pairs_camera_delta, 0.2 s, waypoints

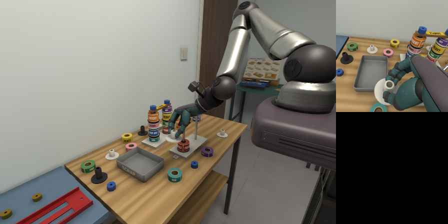R 26 77 646, -39 92 5, -56 -28 78, 18, tips 15 30 124, 24 63 125, 7 62 126, -10 42 57, -22 41 51. Base. Camera 1283, 0 -94 -35

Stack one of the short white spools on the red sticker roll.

position x=+18 y=-53 z=+34 rotation rx=+0.5 ry=+4.3 rz=+1.3 grip=-15 thumb thumb_x=+1 thumb_y=+10 thumb_z=-2 index index_x=-1 index_y=-4 index_z=-1 middle middle_x=+0 middle_y=-6 middle_z=-2 ring ring_x=+0 ring_y=+1 ring_z=-1 little little_x=+0 little_y=+0 little_z=+0
